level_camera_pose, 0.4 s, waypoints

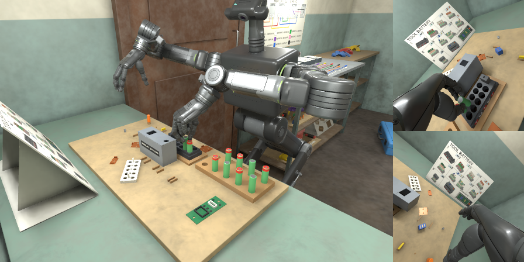R -253 257 960, 0 100 0, -74 0 -68, 96, tips 15 -12 123, 21 106 124, 4 106 125, -13 107 122, -28 104 102. L -41 374 732, -2 100 3, 95 1 31, 11, tips 15 -32 124, 24 -58 125, 6 -57 125, -10 -42 56, -22 -42 51. Base. Camera 468, 0 43 90, 100 1 0
R437564490500600500426500432096t500500500i500500500m500500500r500500500l500500500 L490593433498600503595501531011t500500500i500500500m500500500r500500500l500500500 B500500500

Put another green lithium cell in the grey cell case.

L490595433498600503595501530000t501493498i499505498m500502499l501501501
